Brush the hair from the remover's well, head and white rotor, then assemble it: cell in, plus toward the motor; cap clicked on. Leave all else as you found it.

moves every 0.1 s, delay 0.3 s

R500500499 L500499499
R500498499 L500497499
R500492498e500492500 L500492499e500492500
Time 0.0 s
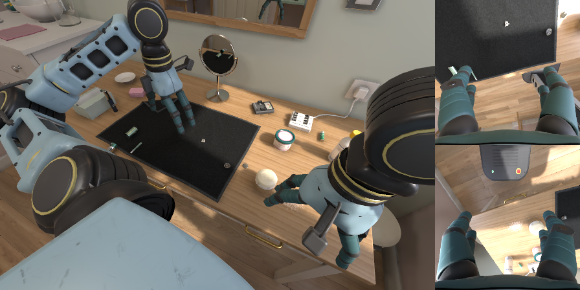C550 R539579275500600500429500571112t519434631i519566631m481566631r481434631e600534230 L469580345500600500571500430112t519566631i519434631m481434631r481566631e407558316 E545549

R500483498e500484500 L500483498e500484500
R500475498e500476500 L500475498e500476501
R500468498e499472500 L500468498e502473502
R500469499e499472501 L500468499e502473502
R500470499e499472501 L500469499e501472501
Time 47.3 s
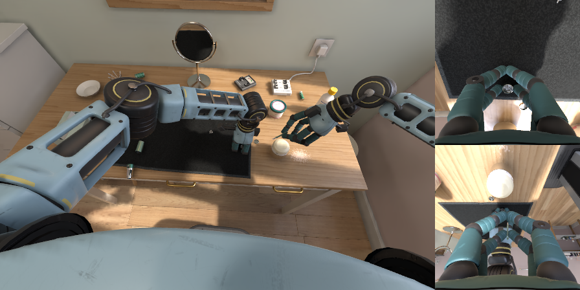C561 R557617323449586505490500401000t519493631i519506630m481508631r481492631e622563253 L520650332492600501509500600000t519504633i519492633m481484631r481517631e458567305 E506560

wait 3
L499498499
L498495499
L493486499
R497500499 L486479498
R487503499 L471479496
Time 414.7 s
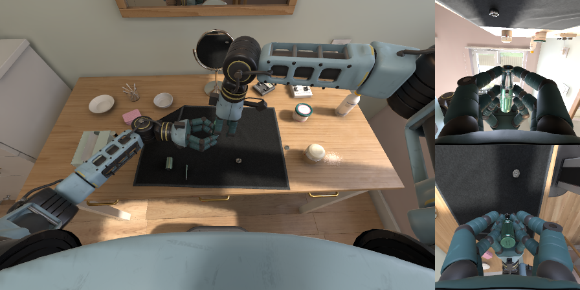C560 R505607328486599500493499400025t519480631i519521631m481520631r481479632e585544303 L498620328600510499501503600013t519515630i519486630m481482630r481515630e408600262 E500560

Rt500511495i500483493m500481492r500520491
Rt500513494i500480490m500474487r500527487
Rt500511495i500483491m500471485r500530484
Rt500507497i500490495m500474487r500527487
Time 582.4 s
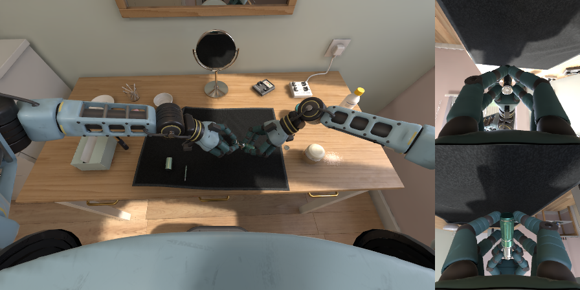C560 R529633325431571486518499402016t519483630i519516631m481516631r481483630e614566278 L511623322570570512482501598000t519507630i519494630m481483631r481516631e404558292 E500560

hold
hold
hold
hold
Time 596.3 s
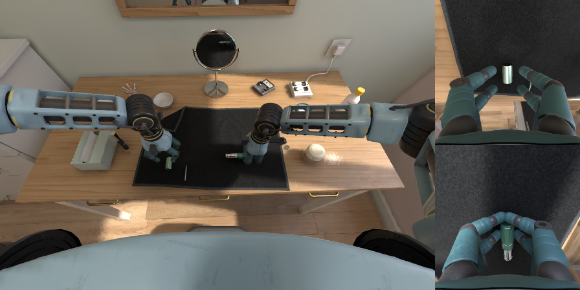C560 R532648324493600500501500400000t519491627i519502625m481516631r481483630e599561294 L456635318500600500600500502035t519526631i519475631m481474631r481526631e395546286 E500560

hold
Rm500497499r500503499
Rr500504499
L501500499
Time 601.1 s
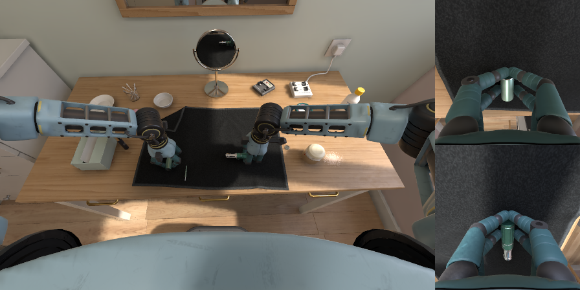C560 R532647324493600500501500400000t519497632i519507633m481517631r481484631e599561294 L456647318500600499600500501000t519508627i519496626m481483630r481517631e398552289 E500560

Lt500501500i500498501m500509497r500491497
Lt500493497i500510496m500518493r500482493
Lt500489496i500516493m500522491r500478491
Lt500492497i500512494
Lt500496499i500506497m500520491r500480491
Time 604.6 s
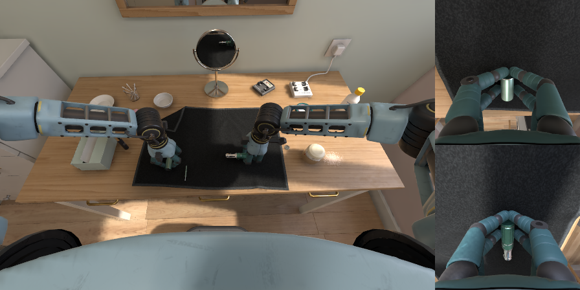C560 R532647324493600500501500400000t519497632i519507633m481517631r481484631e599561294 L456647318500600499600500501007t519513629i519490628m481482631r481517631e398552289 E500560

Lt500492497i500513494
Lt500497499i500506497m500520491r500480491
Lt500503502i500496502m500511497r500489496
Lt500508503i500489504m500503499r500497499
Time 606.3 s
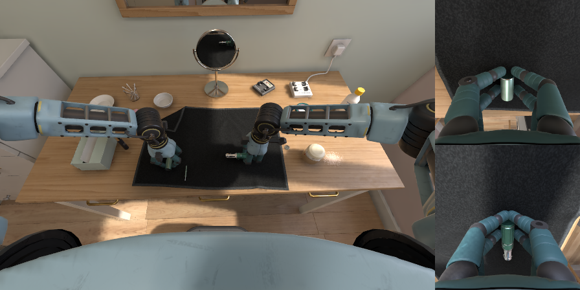C560 R532647324493600500501500400000t519497632i519507633m481517631r481484631e599561294 L456647318500600499600500501010t519514630i519488629m481482631r481517631e398552289 E500560

Lt500500501i500501499m500515494r500484493
Lt500507503i500491503m500505498r500494498
Lt500508503i500489504m500503499r500497499
Lt500506502i500491503m500504499r500496499
Lt500496498i500504498m500514495r500487495
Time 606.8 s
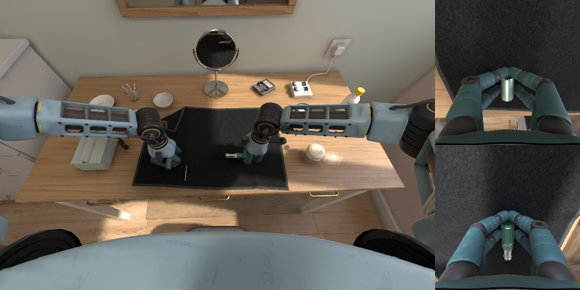C560 R532647324493600500501500400000t519497632i519507633m481517631r481484631e599561294 L456647318500600499600500501000t519509628i519495626m481483630r481517631e398552289 E500560

Lt500489495i500515493m500522491r500479491
Li500515493r500478490
Li500510496m500521491
Lt500500501i500501500m500515494r500484494
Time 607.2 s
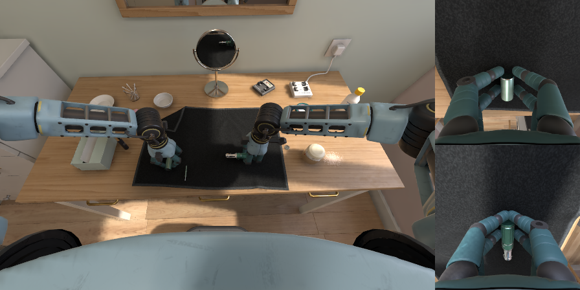C560 R532647324493600500501500400000t519497632i519507633m481517631r481484631e599561294 L456647318500600499600500501006t519512629i519490628m481483630r481517631e398552289 E500560

Lt500507503i500491504m500505498r500494498
Lt500508503i500489504m500503499r500497499
Lt500506502i500491503m500504499r500495499
Lt500496498i500504498m500514495r500487495
Lt500489495i500515493m500522491r500478491
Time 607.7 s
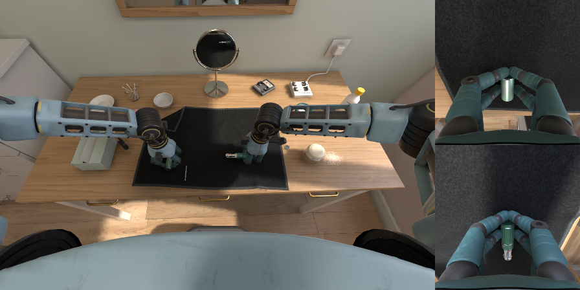C560 R532647324493600500501500400000t519497632i519507633m481517631r481484631e599561294 L456647318500600499600500501003t519512629i519492627m481482631r481517631e398552289 E500560

Li500516493r500478490
Lt500494498i500510496m500521491
Lt500499500i500503499m500517493r500482493
Lt500506503i500493503m500508498r500492498
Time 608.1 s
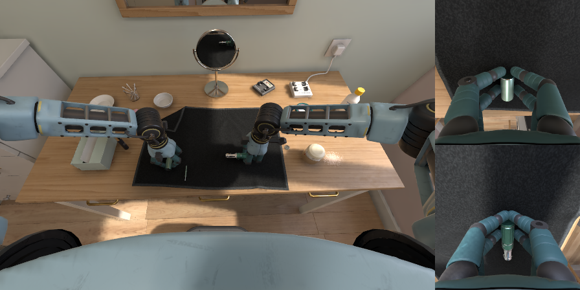C560 R532647324493600500501500400000t519497632i519507633m481517631r481484631e599561294 L456647318500600499600500501001t519510628i519493627m481483630r481517631e398552289 E500560

L500499499t500508503i500489504m500503499r500497499
L500497499t500506502i500491503m500504498r500495498
L500487499t500497499i500503499m500513495r500486495
L500473499t500489496i500515494m500522491r500478491
L507467500500492500500t500490496i500515493m500522491r500478490
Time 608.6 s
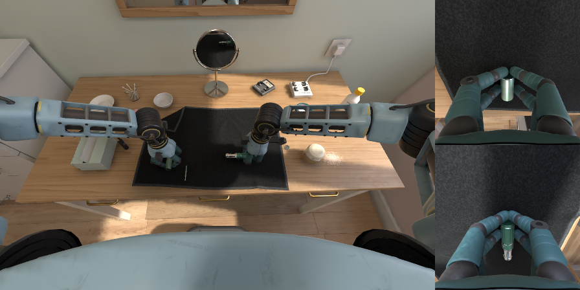C560 R532647324493600500501500400000t519497632i519507633m481517631r481484631e599561294 L456647318500600499600500501005t519513629i519491628m481482631r481517631e398552289 E500560

L517469502499479500500e505489505
L527480503499466499500t500500499i500501499m500516494r500485494e514494512
L534492505498457499500t500507502i500491503m500506498r500495498e521500517
L537500505498452498500t500508503i500489504m500503499r500497499e526505519
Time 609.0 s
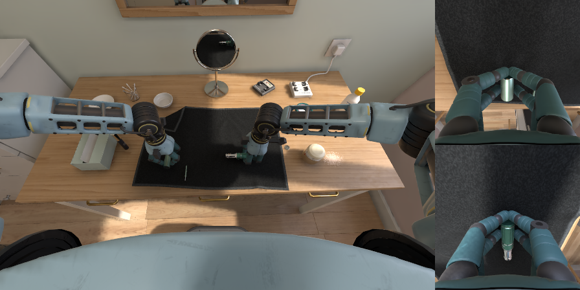C560 R532647324493600500501500400000t519497632i519507633m481517631r481484631e599561294 L457640318500600499600500503000t519508627i519496626m481483630r481516631e397549287 E500560

L539503505498450498500t500506502i500491503m500504499r500495499e527510518
L539504504499449498500t500496499i500504498m500513495r500486495e526510516
L539504505499449498500t500489495i500515493m500521491r500478490
L539504504499449498500t500489496i500515493m500522491r500478490
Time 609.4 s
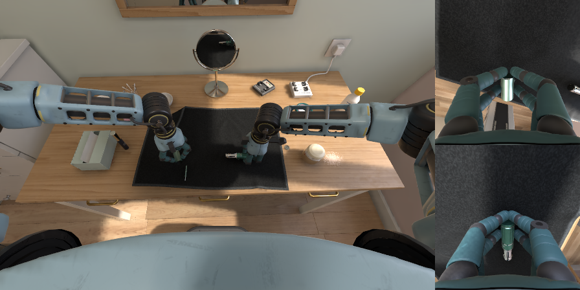C560 R532647324493600500501500400000t519497632i519507633m481517631r481484631e599561294 L467636320502600498589499546007t519513629i519490628m481482631r481518631e403548292 E500560

L539504505499449498500t500494498i500510496
L536505504499454498500t500500501i500501500m500516494r500485494
L532508503499462498500t500507502i500491503m500506498r500495498
L526511501499475499500t500508503i500489504m500503499r500497499
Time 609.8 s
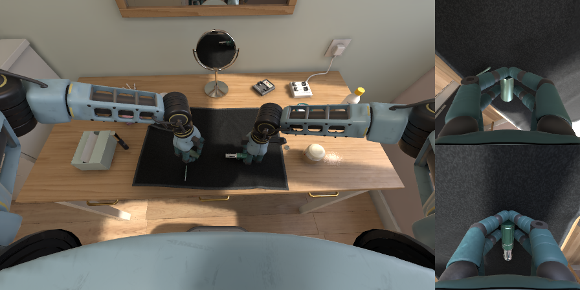C560 R532647324493600500501500400000t519497632i519507633m481517631r481484631e599561294 L480638322505600499548499588000t519508627i519496625m481483630r481516630e412552298 E500560

L521513500t500506502i500491503m500504499r500496499
L515513500t500496498i500504498m500513495r500486495
L511513499t500489495i500515493m500522491r500478491
L507511499i500516493r500478490
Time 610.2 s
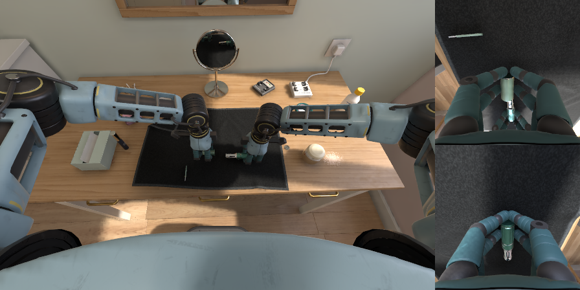C560 R532647324493600500501500400000t519497632i519507633m481517631r481484631e599561294 L491640323507600500504500600007t519513629i519490628m481482631r481517631e420556301 E500560

L503509499i500510496
L501507499t500500501i500501500m500516494r500484494
L500505499t500507503i500491504m500506498r500495498
L500503499t500508503i500489504m500503499r500497499
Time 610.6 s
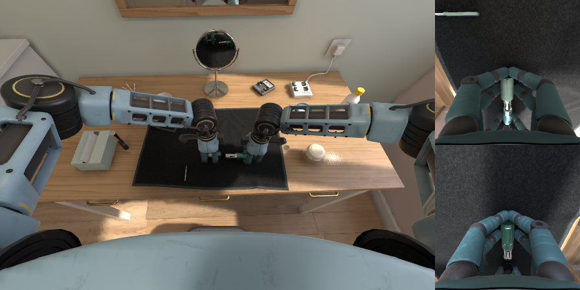C560 R532647324493600500501500400000t519497632i519507633m481517631r481484631e599561294 L495645324507600499500501600000t519508627i519496625m481483630r481516631e425559302 E500560

Lt500506502i500491503m500504499r500496499
Lt500496498i500504498m500513495r500486495
Lt500489496i500515493m500521491r500478491
Lt500489496i500516493m500522491r500478490
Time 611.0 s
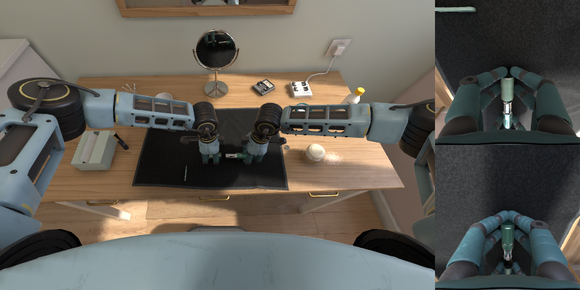C560 R532647324493600500501500400000t519497632i519507633m481517631r481484631e599561294 L496647324507600500500500600010t519515630i519488629m481482631r481518631e426560302 E500560

Lt500494498i500510496
Lt500501500i500500501m500515494r500486494
Lt500508503i500490504m500505499r500496499
Lt500508503i500489504m500503499r500497499
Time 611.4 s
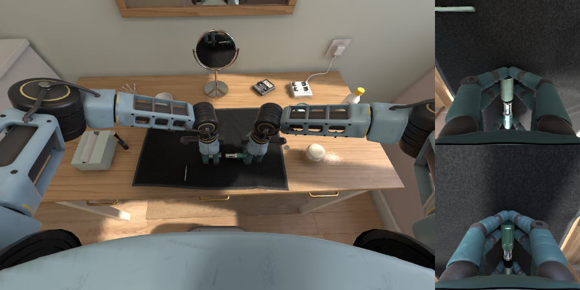C560 R532647324493600500501500400000t519497632i519507633m481517631r481484631e599561294 L496647324507600500500500600000t519508627i519496626m481483630r481516631e426560302 E500560

Lt500504501i500493502m500506498r500494498
Lt500494498i500507497m500515495r500485494
Lt500489495i500516492m500522490r500478490
hold
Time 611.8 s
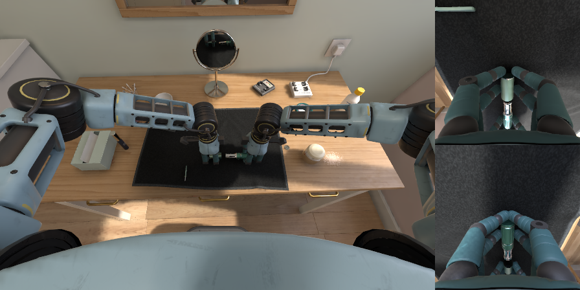C560 R532647324493600500501500400000t519497632i519507633m481517631r481484631e599561294 L496647324507600500500500600011t519515630i519488629m481482631r481518631e426560302 E500560

Lt500495498i500508496m500521491
Lt500501501i500500501m500514495r500485495
Lt500508503i500490504m500504499r500495499
Lt500508503i500489504m500503499r500496499
Lt500504501i500493502m500505498r500494498
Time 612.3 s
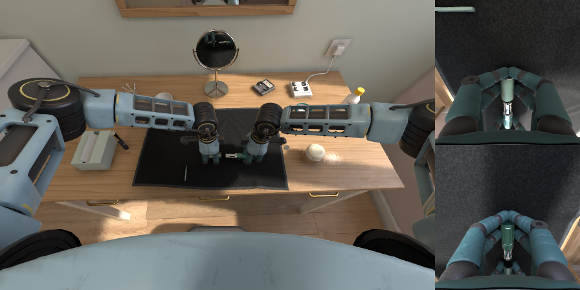C560 R532647324493600500501500400000t519497632i519507633m481517631r481484631e599561294 L496647324507600500500500600000t519508627i519496625m481483630r481517631e426560302 E500560

Lt500495498i500506497m500514495r500485494
Lt500488496i500516493m500522491r500478490
Lt500490496r500478490
Lt500495498i500508496m500521491
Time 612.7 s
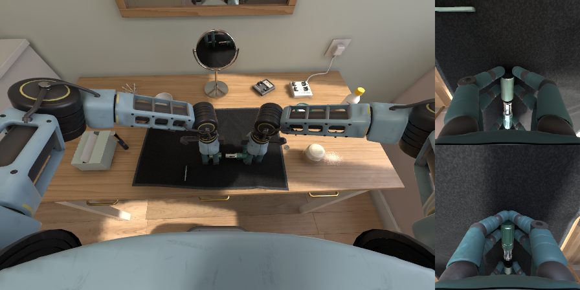C560 R532647324493600500501500400000t519497632i519507633m481517631r481484631e599561294 L496647324507600500500500600012t519515630i519487629m481482631r481518631e426560302 E500560

Lt500501500i500500501m500514494r500485494
Lt500508503i500490504m500504499r500495499
Lt500508503i500489504m500503499r500497499
Lt500505501i500493502m500505498r500495498
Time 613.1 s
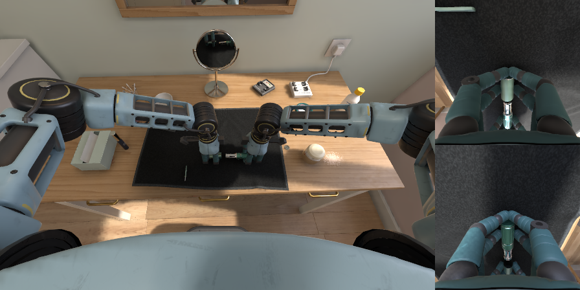C560 R532647324493600500501500400000t519497632i519507633m481517631r481484631e599561294 L496647324507600500500500600000t519508627i519496626m481483630r481517631e426560302 E500560

Lt500495498i500506498m500514495r500486495
Lt500488495i500516492m500522490r500478490
Lt500490496i500515493m500522491
Li500509496
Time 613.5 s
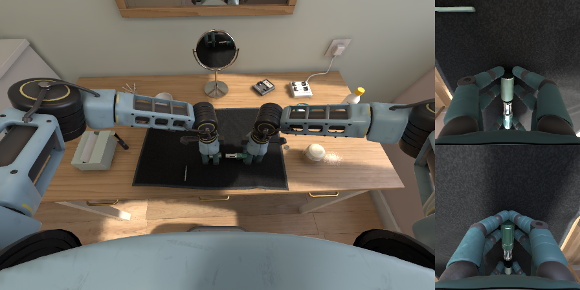C560 R532647324493600500501500400000t519497632i519507633m481517631r481484631e599561294 L496647324507600500500500600009t519514629i519488629m481482630r481517631e426560302 E500560

Lt500501500i500500501m500515494r500485494
Lt500508503i500490504m500504499r500495499
Lt500508503i500489503m500503499r500497499
Lt500503501i500495501m500508497r500492497
Lt500493497i500508496m500517493r500483493
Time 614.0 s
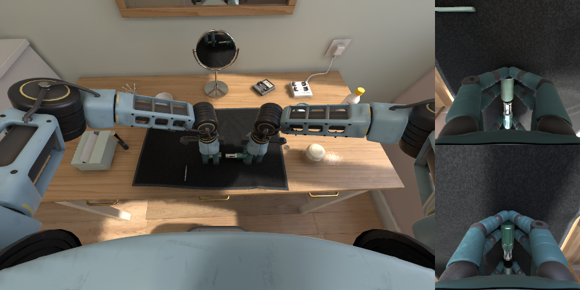C560 R532647324493600500501500400000t519497632i519507633m481517631r481484631e599561294 L496647324507600500500500600000t519509627i519495627m481483630r481517631e426560302 E500560

Lt500489495i500516493m500522490r500478490
Li500513494m500522491
Lt500496499i500507497m500521491
Lt500501501i500500501m500514495r500485494
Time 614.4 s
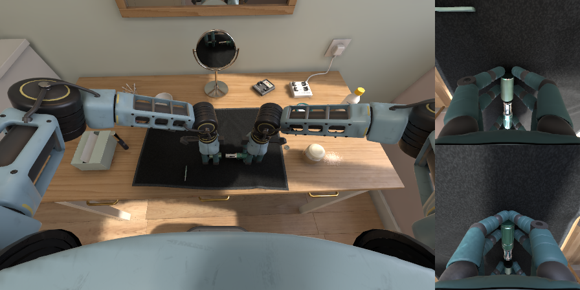C560 R532647324493600500501500400000t519497632i519507633m481517631r481484631e599561294 L496647324507600500500500600007t519513629i519490628m481482630r481517631e426560302 E500560

Lt500507503i500490504m500504499r500495499
Lt500508503i500489504m500503499r500497499
Lt500505501i500493502m500506498r500495498
Lt500495498i500506497m500514495r500486494
Lt500488495i500516492m500522490r500478490
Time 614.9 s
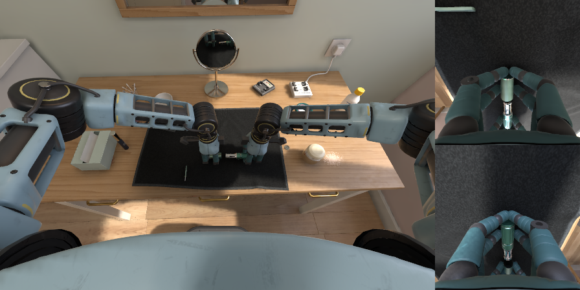C560 R532647324493600500501500400000t519497632i519507633m481517631r481484631e599561294 L496647324507600500500500600008t519514629i519489629m481482631r481517631e426560302 E500560

Lt500490496i500515493
Lt500495498i500508496m500521491
Lt500501501i500500501m500515495r500485495
Lt500508503i500490504m500505499r500495499
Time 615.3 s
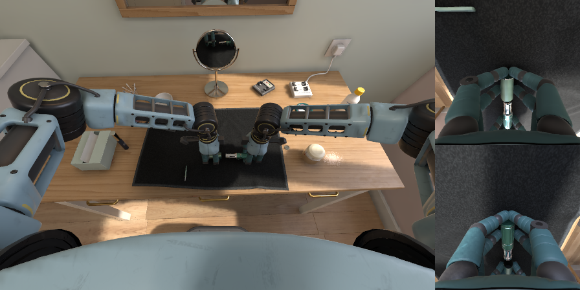C560 R532647324493600500501500400000t519497632i519507633m481517631r481484631e599561294 L496647324507600500500500600000t519508627i519496625m481483630r481516630e426560302 E500560

Lt500508503i500489504m500503499r500497499
Lt500505502i500493503m500505499r500495499
Lt500495498i500506498m500514495r500486495
Lt500488495i500516492m500522490r500478490
Li500515493
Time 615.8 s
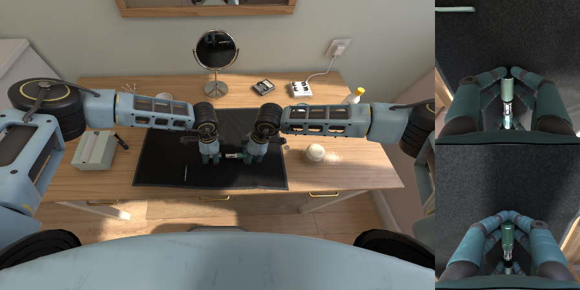C560 R532647324493600500501500400000t519497632i519507633m481517631r481484631e599561294 L496647324507600500500500600008t519514629i519489628m481482631r481517631e426560302 E500560

Lt500495498i500509496
Lt500501500i500500501m500515494r500485494
Lt500508503i500490504m500504499r500495499
Lt500508503i500489504m500503499r500497499
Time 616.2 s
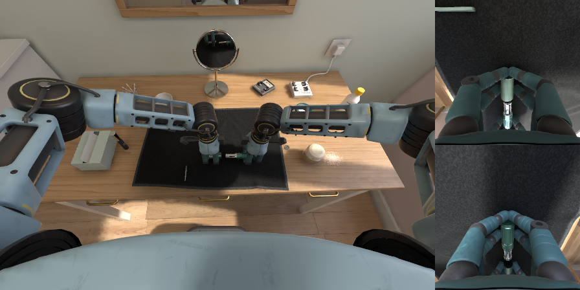C560 R532647324493600500501500400000t519497632i519507633m481517631r481484631e599561294 L496647324507600500500500600000t519508627i519496626m481483630r481516630e426560302 E500560

Lt500505502i500493502m500505499r500495498
Lt500495498i500506497m500514495r500486494
Lt500488495i500516492m500522490r500478490
Lt500490496i500515493
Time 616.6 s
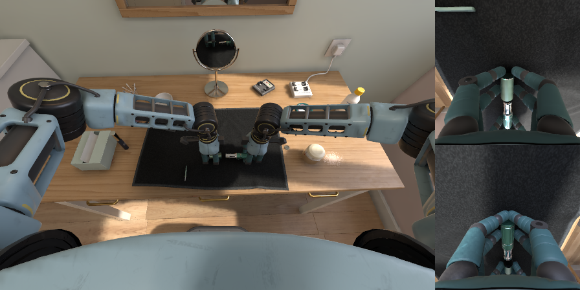C560 R532647324493600500501500400000t519497632i519507633m481517631r481484631e599561294 L496647324507600500500500600011t519515630i519488629m481482631r481517631e426560302 E500560

Li500508496
L501500500t500499500i500502500m500517494r500484494
L504500500t500506502i500492503m500507498r500493498
L505501500t500508503i500489504m500503499r500497499
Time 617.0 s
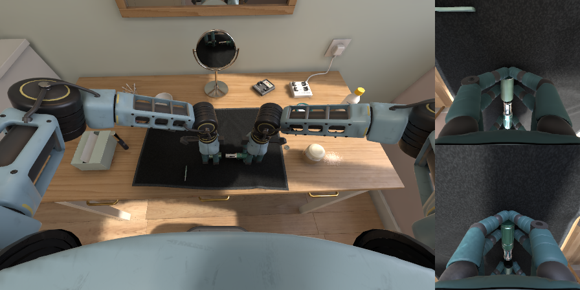C560 R532647324493600500501500400000t519497632i519507633m481517631r481484631e599561294 L496647324507600500500500600000t519508627i519496625m481483630r481516630e426560302 E500560

hold
L502501499t500498499i500503499m500513496r500487496
Lt500490496i500514494m500521492r500479492
Lt500489496i500516493m500522491r500478491
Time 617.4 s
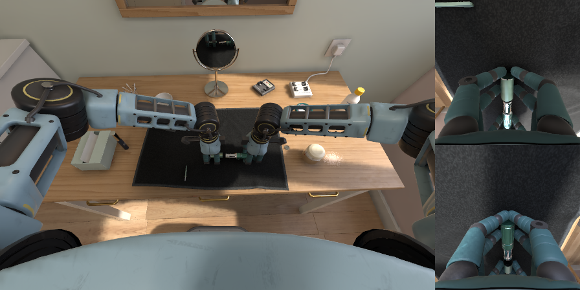C560 R532647324493600500501500400000t519497632i519507633m481517631r481484631e599561294 L497647324507600500500500600011t519515630i519487629m481482631r481518631e427561302 E500560

Lt500493497i500510495r500479490
Lt500499500i500502499m500517493r500483493
Lt500506502i500492503m500507498r500493498
Lt500508503i500489504m500503499r500497499
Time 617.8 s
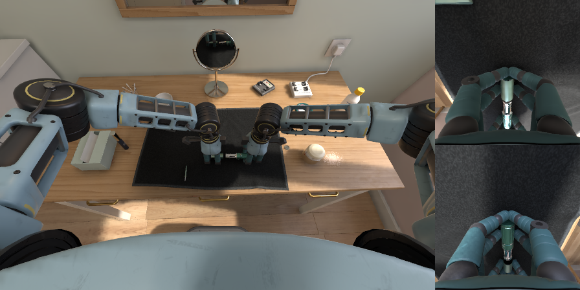C560 R532647324493600500501500400000t519497632i519507633m481517631r481484631e599561294 L497648324507600500500500600000t519508627i519496626m481483631r481516631e427561302 E500560

hold
Lt500498499i500503499m500513495r500487495
Lt500490496i500514494m500521491r500479491
Lt500489495i500516492m500522490r500478490
Lt500493497i500510495
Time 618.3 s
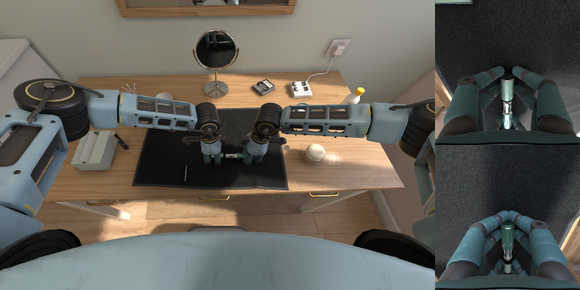C560 R532647324493600500501500400000t519497632i519507633m481517631r481484631e599561294 L497648324507600500500500600012t519515630i519487629m481482631r481517631e427561302 E500560

Lt500500501i500501500m500516494r500484494
Lt500507503i500491504m500506499r500494498
L502500499t500508503i500489504m500503499r500497499
L504500500t500504501i500495502m500508498r500492498
L506500499t500494497i500508496m500517493r500483493
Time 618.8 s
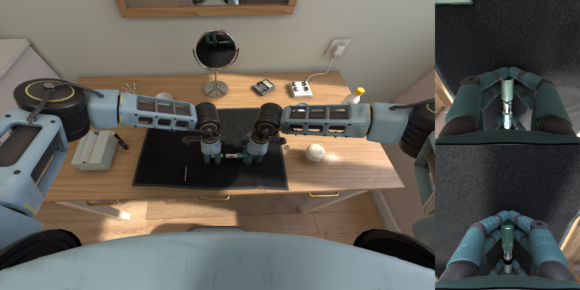C560 R532647324493600500501500400000t519497632i519507633m481517631r481484631e599561294 L497648324507600500500500600000t519509628i519495626m481483630r481517631e427561302 E500560

L506499499t500488495i500517492m500524490r500477490
L506499499i500514493r500477490
L506499499i500508496
L507500499t500495498i500507497
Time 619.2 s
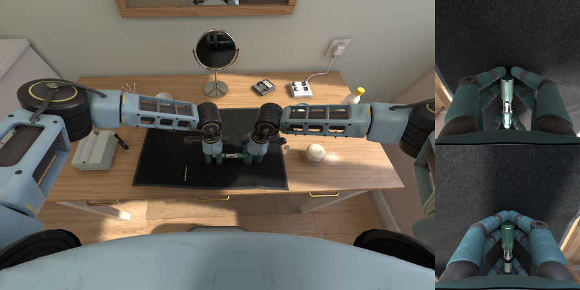C560 R532647324493600500501500400000t519497632i519507633m481517631r481484631e599561294 L499648324507600500500500600002t519511628i519493627m481482631r481516631e428561302 E500560

L507500499t500498500i500503499m500518493r500482493
L499499499t500505503i500493503m500508498r500492498
Lt500507503i500490504m500505499r500495499
hold
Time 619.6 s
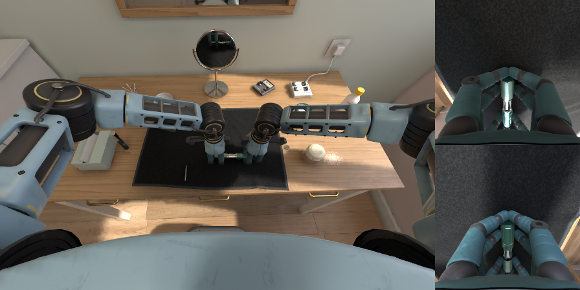C560 R532647324493600500501500400000t519497632i519507633m481517631r481484631e599561294 L501648324507600500500500600000t519508627i519496626m481483631r481517631e431562303 E500560

hold
Lt500501500i500499500
Lt500499500i500501500r500493498
Lt500496499i500505499m500511497r500489497
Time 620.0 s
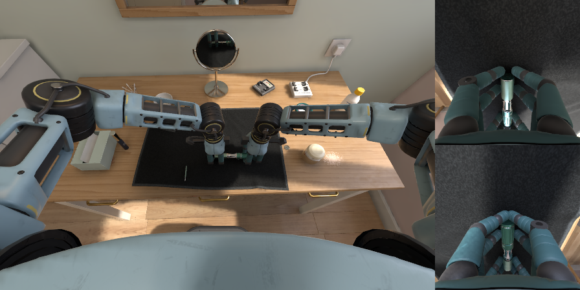C560 R532647324493600500501500400000t519497632i519507633m481517631r481484631e599561294 L500648324507600500500500600011t519514630i519487629m481482631r481518631e430561303 E500560

Lt500490496i500513494m500519492r500481492
Lt500488495i500517492m500524489r500476489
Lm500524489
Lt500497499i500507497m500521491r500479491
Lt500504501i500496501m500511496r500489496
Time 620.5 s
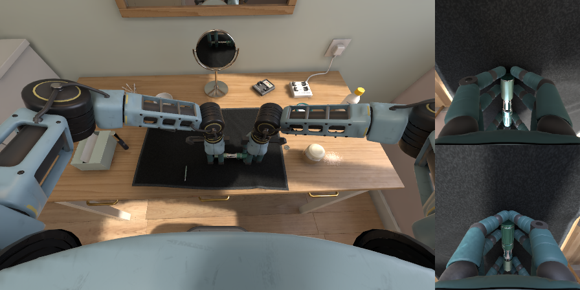C560 R532647324493600500501500400000t519497632i519507633m481517631r481484631e599561294 L500648324507600500500500600000t519508628i519494627m481483631r481517631e430561303 E500560

Lt500507502i500491503m500505498r500494498
Lt500506502r500494498
Lt500499500i500500501m500512496r500488496
Lt500492497i500511495m500521492r500480492
Lt500489495i500516492m500524489r500476489
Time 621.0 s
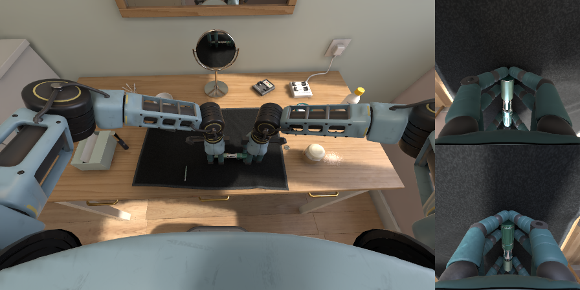C560 R532647324493600500501500400000t519497632i519507633m481517631r481484631e599561294 L500648324507600500500500600002t519511629i519493627m481482631r481517631e430561303 E500560

Li500513494
Lt500499500i500502499m500517493r500483493
Lt500506503i500492503m500507498r500493498
Lt500507503i500491504m500505499r500494499
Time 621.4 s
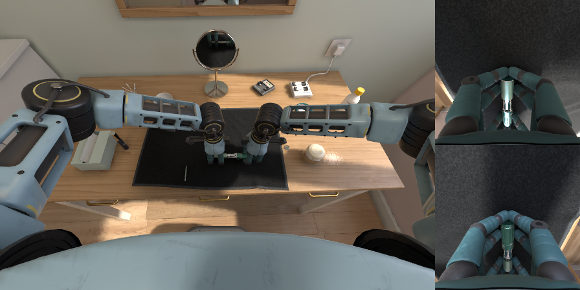C560 R532647324493600500501500400000t519497632i519507633m481517631r481484631e599561294 L500648324507600500500500600000t519508627i519495626m481483631r481516631e430561303 E500560

Lt500504501i500494502m500507498r500492497
Lt500496498i500506497m500516494r500483493
Lt500489495i500516492m500524489r500476488
Lt500490496r500476489
